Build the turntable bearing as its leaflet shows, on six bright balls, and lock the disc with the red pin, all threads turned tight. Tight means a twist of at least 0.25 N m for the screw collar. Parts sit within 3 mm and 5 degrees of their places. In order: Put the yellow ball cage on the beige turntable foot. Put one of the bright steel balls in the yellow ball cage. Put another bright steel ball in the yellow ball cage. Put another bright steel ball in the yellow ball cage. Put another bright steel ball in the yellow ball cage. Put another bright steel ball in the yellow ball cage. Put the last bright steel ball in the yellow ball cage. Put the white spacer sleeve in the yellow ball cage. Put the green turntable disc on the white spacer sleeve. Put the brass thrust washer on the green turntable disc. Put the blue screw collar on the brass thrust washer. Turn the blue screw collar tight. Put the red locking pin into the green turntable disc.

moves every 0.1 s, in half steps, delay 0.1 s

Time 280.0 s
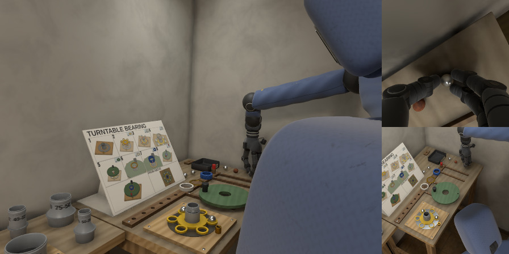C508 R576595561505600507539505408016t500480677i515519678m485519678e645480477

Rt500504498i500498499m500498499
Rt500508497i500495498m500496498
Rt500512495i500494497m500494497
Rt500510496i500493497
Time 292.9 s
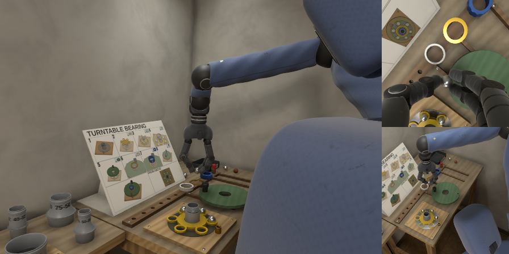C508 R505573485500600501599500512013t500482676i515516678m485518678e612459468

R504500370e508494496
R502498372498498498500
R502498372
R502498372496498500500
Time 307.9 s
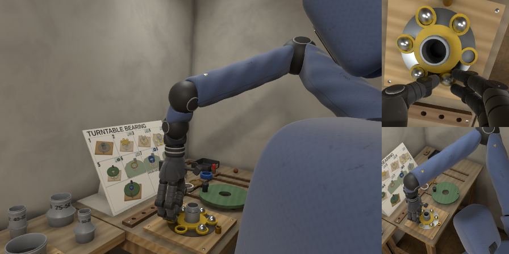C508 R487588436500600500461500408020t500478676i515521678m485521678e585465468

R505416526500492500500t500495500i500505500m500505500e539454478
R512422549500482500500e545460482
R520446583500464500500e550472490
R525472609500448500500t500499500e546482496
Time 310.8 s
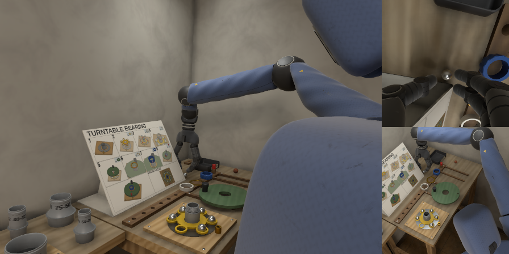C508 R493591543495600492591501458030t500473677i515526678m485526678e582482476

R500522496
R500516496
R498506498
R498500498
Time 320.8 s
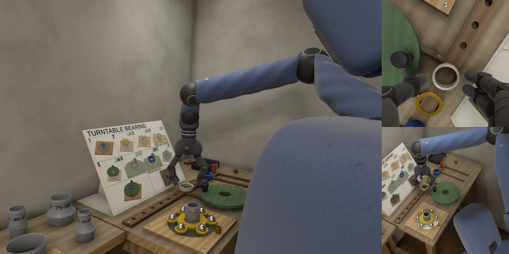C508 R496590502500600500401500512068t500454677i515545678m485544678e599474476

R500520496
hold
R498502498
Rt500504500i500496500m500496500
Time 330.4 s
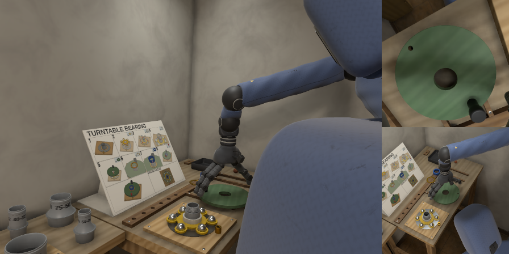C508 R533594486500600500412500453152t500381657i515619660m485617661e635470474

R500518498e500516510
R500516496e500516508
R498510496e502510506
hold
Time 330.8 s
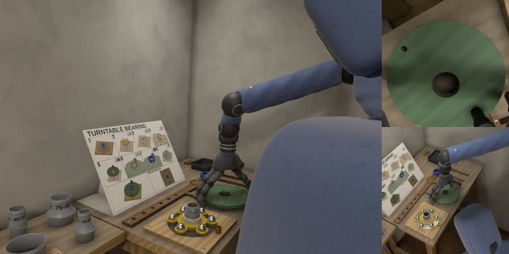C508 R534598486500600500412500453152t500381657i515619660m485617661e635473475

R500496498
Rt500505505i500495503m500495503
Rt500506505i500494503m500494503
R498498498t500506506m500494503
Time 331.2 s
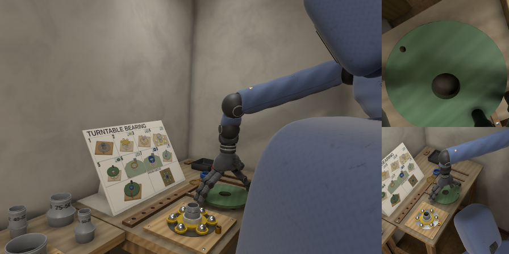C508 R534598486500600500412500453152t500384660i515615662m485614663e635473475

Rt500507505i500495503m500495503
Rt500506505i500495504m500495504
Rt500507505i500495504m500495504
Rt500501500i500497502m500500499
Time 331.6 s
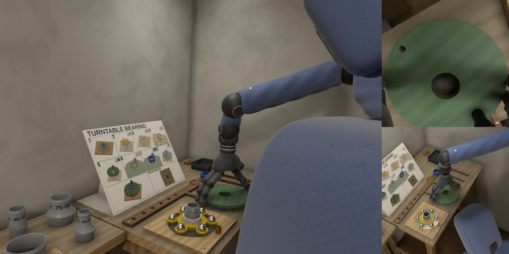C508 R534598486500600500412500453152t500389664i515610665m485610665e635473475

Rt500508504i500493503m500494503
Rt500516509i500486507m500487507
Rt500524512i500481509m500481510
hold
hold
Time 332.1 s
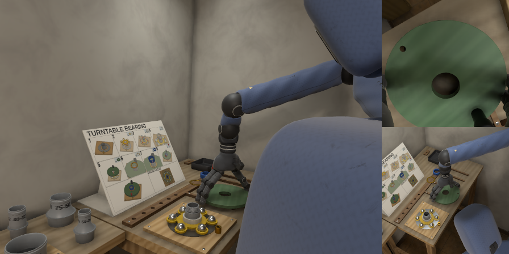C508 R534598486500600500412500453152t500391665i515608666m485608666e635472475

R500498498
R500490498
R500466496
R498440494
R489422486e505462476
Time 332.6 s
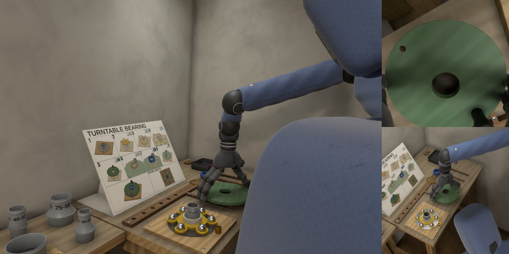C508 R534592486500600500412500453152t500391665i515608666m485608666e637469473

R481420473500502500500e495458474
R465438448500510500500e481470483
R454464426500516500500e466482494
R448484418500518500500e454490500
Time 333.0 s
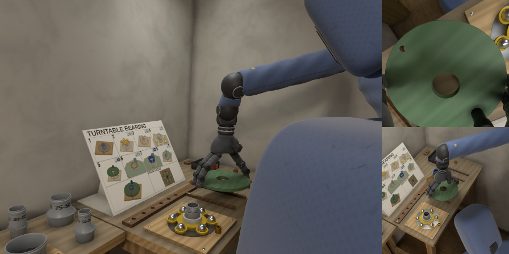C508 R526579473500600501408500460152t500391665i515608666m485608666e632462469

R446492414498518500500e448494502
R444496413498518500500e444498503
R446496412500516500500e442500503
R446496410500516500500e440500501
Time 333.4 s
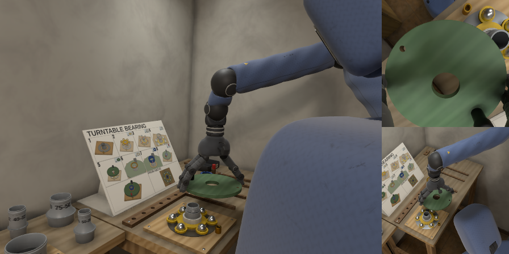C508 R515579456500600501404501472152t500391665i515608666m485608666e619460468

R446498414498516500500e438500499
R448498416498516500500e438500499
R452498426498514502500e444502497
R467508445498508502500
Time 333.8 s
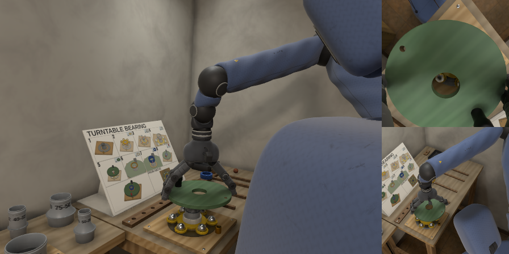C508 R503579437500600501401500485152t500391665i515608666m485608666e604458467

R480518467498504500500
R491512486
hold
R500496498500500502500
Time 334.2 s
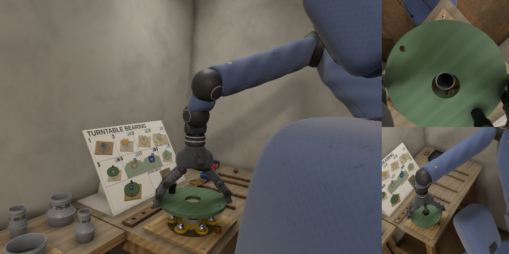C508 R502582435501600500401501486152t500391665i515608666m485608666e600460467

hold
hold
hold
R500514500500498500500
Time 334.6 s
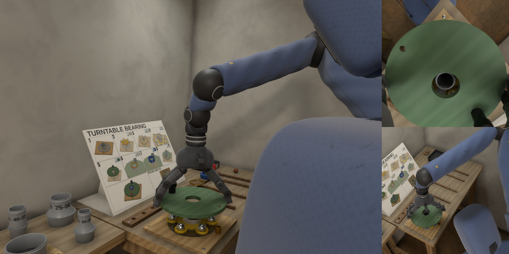C508 R502582435500600500401500486152t500391665i515608666m485608666e601460468

R500528500500496500500
R500534498
R498530498
R500526498e490516508
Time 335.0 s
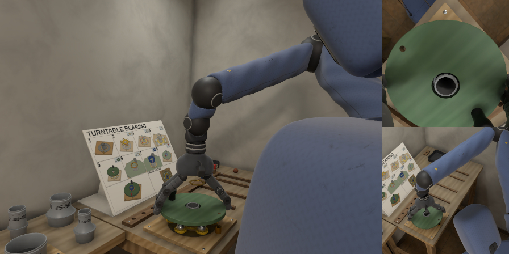C508 R502589435500600500401500484152t500391665i515608666m485608666e599465470

R500518498e494510504
R500508496
hold
R498500498
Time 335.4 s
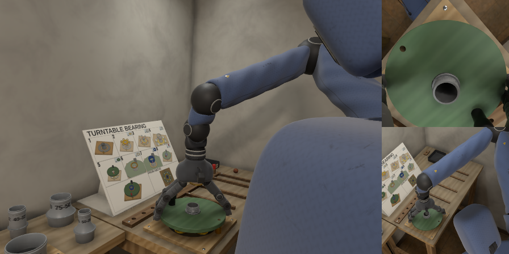C508 R502592435500600500401500484152t500391665i515608666m485608666e598466471

hold
hold
hold
R500500498500480500500
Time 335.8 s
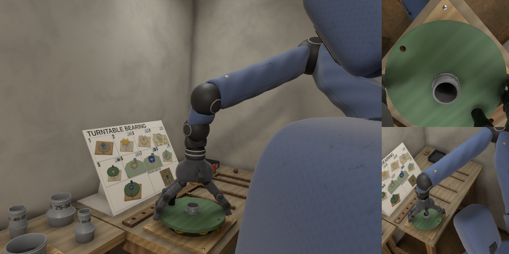C508 R502592435500600500402500482152t500391665i515608666m485608666e597466471

R500500498500460500500
R498500498500456500500
R498500498500456500500e500494496
R498500498500454500500
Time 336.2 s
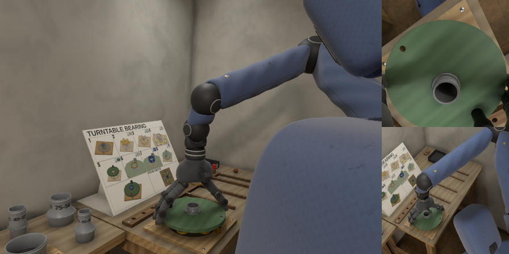C508 R502592435500600500411500454152t500391665i515608666m485608666e597464470

R500500498500454500500
R500500498500456500500e500494496
R500500498500458500500
R498500498500468500500
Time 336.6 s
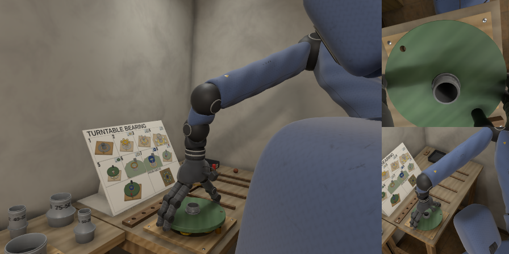C508 R502592435500600500434500425152t500391665i515608666m485609666e597462468

R498502498500482500500t500517509i500487507m500487507
R500502496500492500500t500506503i500496502m500496502
Rt500499499i500501499m500501499
Rt500498498i500502498m500502498
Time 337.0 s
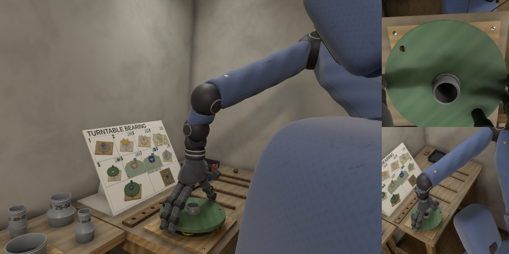C508 R502592435500600500438500421152t500390664i515610665m485610665e597462468

Rt500497497i500503498m500503498
Rt500496497i500505498m500504498
R498498498t500495496i500505498m500505498
hold
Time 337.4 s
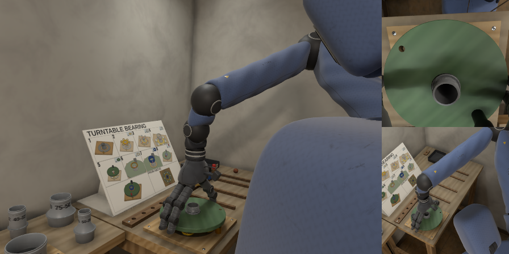C508 R502592435500600500438500421152t500386660i515615662m485615662e597462468

hold
hold
hold
R500468500e514482489
R500436506t500504504i500496502m500496502e527466479
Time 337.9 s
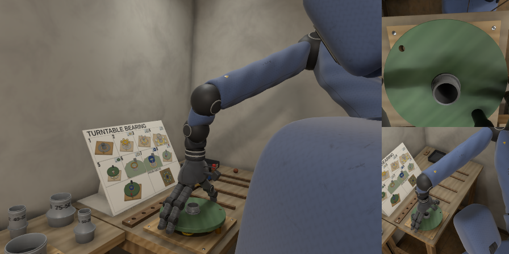C508 R502588436500600500438500421152t500383659i515616662m485616662e598461467

R501424524500506500500t500512510i500488508m500488508e537466480
R502432544500514500500t500512510i500488508e537476486
R503450562500524498500t500513510i500490507m500490507e534488496
R505470572500532498500t500513508i500487508m500488508e528502505
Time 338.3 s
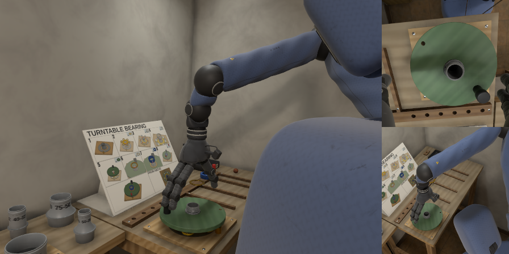C508 R503576445500600500430500428152t500395669i515605669m485605669e606454464

R506488576500534500500t500513508i500488508m500487508e522510509
R504494578500532500500t500512505i500488507m500487507
R506496580502532500500t500509502i500489504m500488504
R506498578502532500500t500507501i500488502m500489502
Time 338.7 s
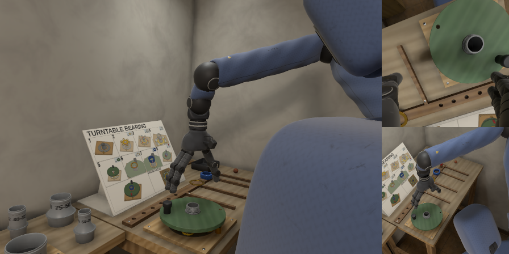C508 R504574463500600499415499448152t500411677i515591677m485591677e611457467

R506498578502532498500t500502500i500488501m500488501e504514510
R506500578502530498500i500488500m500487500e500512508
R504498578502530500500t500504500i500489500m500488500e502514510
R506498580502530500500t500510500i500489500m500489500
